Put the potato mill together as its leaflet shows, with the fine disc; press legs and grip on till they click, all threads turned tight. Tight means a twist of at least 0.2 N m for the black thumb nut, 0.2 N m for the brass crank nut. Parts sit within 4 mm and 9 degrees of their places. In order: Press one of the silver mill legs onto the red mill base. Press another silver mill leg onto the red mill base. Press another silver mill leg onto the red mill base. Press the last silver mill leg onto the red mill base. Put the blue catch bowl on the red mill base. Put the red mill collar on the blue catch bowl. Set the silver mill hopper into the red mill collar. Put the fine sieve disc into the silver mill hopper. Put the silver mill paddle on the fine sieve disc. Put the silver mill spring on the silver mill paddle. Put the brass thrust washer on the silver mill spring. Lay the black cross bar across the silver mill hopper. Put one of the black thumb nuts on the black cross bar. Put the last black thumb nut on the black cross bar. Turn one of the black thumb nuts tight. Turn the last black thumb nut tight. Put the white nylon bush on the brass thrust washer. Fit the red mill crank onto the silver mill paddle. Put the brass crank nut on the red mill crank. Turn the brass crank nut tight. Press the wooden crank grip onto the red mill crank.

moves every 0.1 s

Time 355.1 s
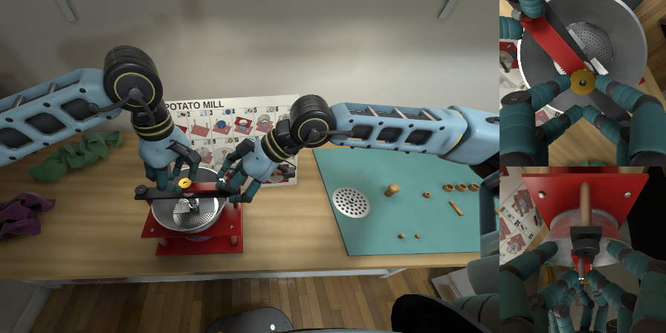C549 R488587313433574497505500400051t519467631i519533631m481512631r481487631e600547298 L461584314500600500442500419021t519519631i519481631m481493627r481507627e397545274

Rm500500499 L496499489500433500500t500505500i500495500m500495500r500505500
Rm500501501 L498499488500432500500t500508500i500493500m500487502r500513502
L501500488500432500500t500506500m500486503r500514503e497493496
L503500489500432500500t500502500i500497500m500488503r500512503
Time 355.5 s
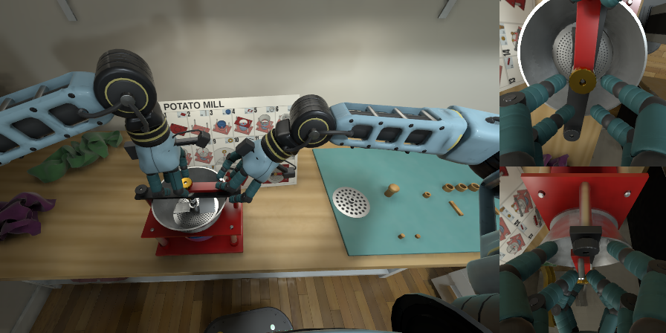C548 R488587313433574497505500400051t519467631i519533631m481512631r481487631e600547298 L461584310500600500519500402035t519526631i519475631m481483629r481517629e395543273

L505499489500432500500m500492502r500508502
L507499491500432500500
L509499492500432500500m500497501r500503501
L510500494500432500500
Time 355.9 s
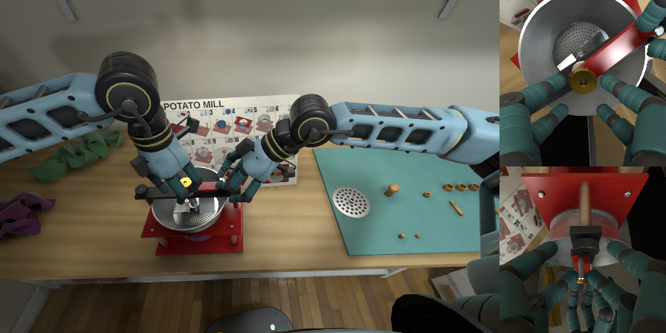C548 R488587313433574497505500400051t519467631i519533631m481512631r481487631e600547298 L463584307500600500584500446035t519526631i519474631m481476631r481524631e396541273

L510500496500432500500e507490504
L511500499500432500500e506491504
L511499501500432500500e508491505
L510499502500432500500e509494506
